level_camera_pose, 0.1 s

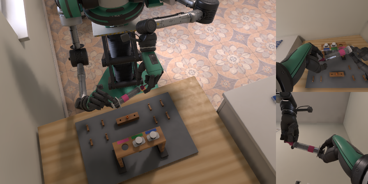R -109 710 382, 86 -18 -48, -16 -98 8, 3, tips 14 35 124, 16 61 125, 7 45 63, -10 43 56, -21 38 54. L -7 709 454, -35 89 -30, -60 3 80, 17, tips 15 -25 124, 15 -69 125, 7 -43 74, -10 -40 66, -22 -39 60. Base. Camera 1000, -3 85 52, 100 3 0
R473678345586482452484402508003t500500500i500500500m500500500r500500500l500500500 L498677363465589470440503580017t500500500i500500500m500500500r500500500l500500500 B500500500

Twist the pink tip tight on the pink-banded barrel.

R473678345585477453481403512000t506534483i507465481l501500500 L498677363450586490442476578016r500500499
